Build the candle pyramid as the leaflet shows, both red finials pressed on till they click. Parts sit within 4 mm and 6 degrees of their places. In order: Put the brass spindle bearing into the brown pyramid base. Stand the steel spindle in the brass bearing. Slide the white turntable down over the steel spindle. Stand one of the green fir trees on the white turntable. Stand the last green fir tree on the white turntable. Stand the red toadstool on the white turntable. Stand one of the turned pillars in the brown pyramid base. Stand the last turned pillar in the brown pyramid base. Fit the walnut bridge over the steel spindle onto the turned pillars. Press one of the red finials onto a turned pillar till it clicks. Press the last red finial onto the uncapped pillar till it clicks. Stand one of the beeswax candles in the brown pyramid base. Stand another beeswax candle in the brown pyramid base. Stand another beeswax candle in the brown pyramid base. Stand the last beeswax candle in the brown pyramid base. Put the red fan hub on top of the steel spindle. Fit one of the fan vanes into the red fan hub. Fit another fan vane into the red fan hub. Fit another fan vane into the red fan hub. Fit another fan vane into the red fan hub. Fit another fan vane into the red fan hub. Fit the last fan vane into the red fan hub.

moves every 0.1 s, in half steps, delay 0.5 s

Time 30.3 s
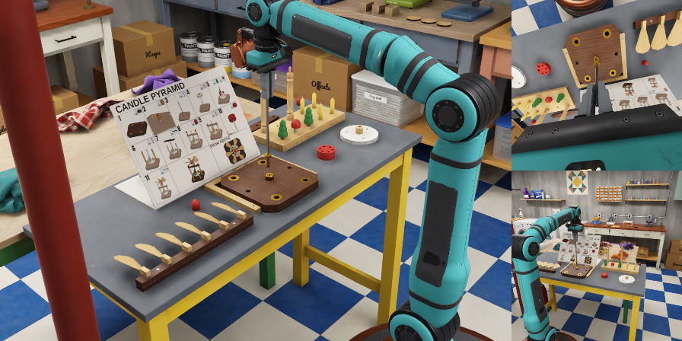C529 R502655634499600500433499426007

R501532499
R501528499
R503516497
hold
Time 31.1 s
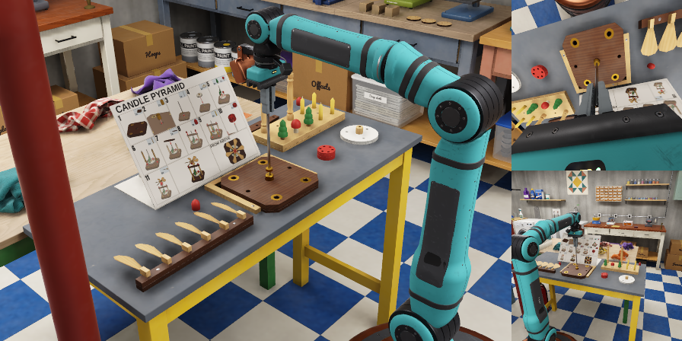C529 R503667634500600500433500426007

R501498499500502500519
hold
R501498499500500500500
hold
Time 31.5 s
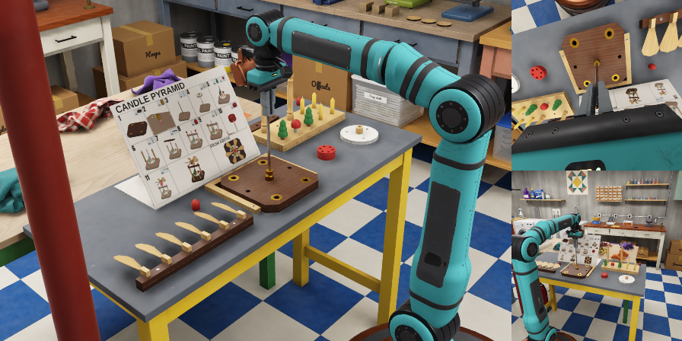C529 R503668634500600500433500426007

hold
hold
R501494499
R501476499
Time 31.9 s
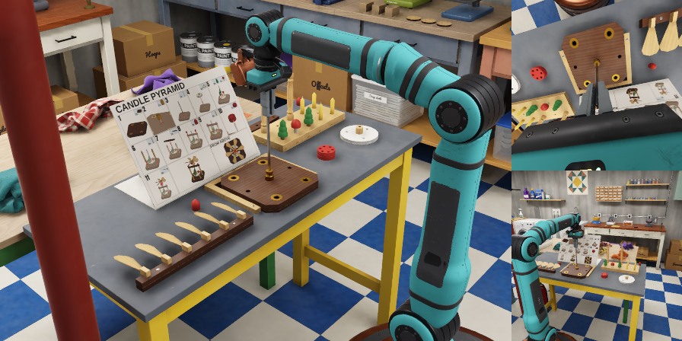C529 R503668634500600500432500427007

R501452499
R501432499500498500500
R503426497499496499500
R503440497497492497500
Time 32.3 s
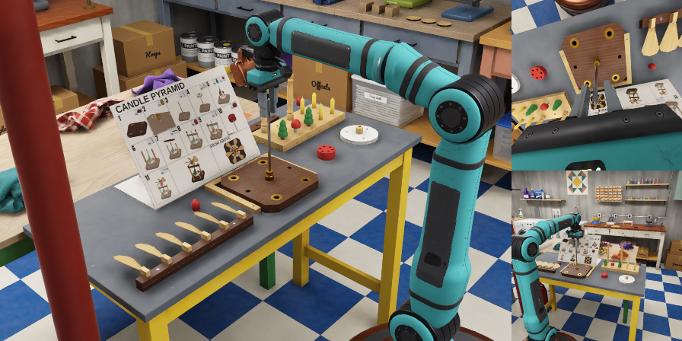C529 R503667634500600500432500426026

R506456500496488496500
R514474509495480494500
R528482521494472492503
R544498534494464489500
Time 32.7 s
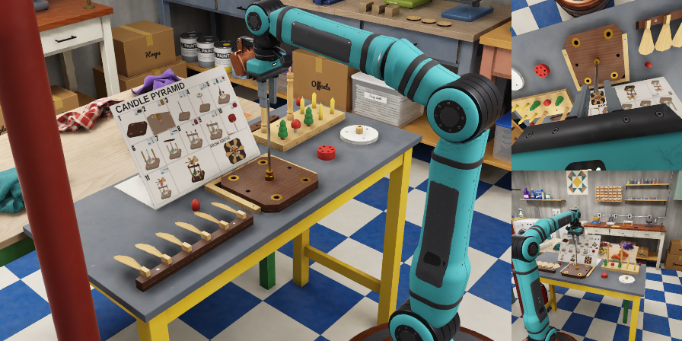C529 R503657634500600500433500426026

R557512546494460487500
R564524554494458487500
R568532559494458485500
R571534560495458485500
